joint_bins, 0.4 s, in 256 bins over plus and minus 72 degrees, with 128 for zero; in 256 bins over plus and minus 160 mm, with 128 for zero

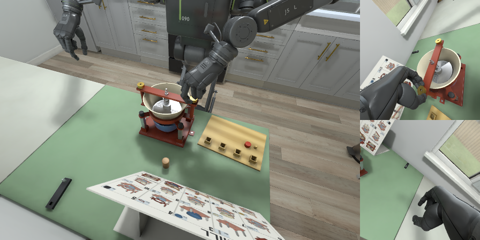R joints 98 89 -87 125 71 -67 41, 413 -374 231, 0 0 -100, 100 -1 0, 16, tips 15 25 124, 15 69 125, 7 44 74, -10 40 66, -21 39 60. L joints 127 42 -131 115 87 -31 30, 465 114 204, 0 0 -100, -72 69 0, 18, tips 15 -30 124, 23 -63 125, 6 -64 125, -11 -43 56, -22 -42 51. Torso joints 271. Base. Camera 866 191 562, -62 -19 -76, -32 95 3

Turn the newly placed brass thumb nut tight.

128 128 128 128 128 128 128 43 128 128 128 128 128 128 128 128 128 128 128 128 128 128 128 96 135 168 108 170 97 36 5 128 124 126 128 130 127 128 129 128 128 128 128 128 128 128 127 128 128 128
